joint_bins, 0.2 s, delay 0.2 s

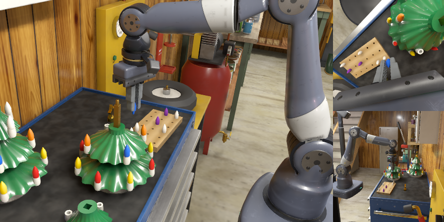R joints -15 27 73 0 80 26, 508 121 143, 0 -1 -100, 18 98 -1, 12. Torso joints 524. Base. Camera 89 762 529, 40 -79 -46, -87 -49 9

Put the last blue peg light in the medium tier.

119 137 114 128 134 137 17 128 128 128 128
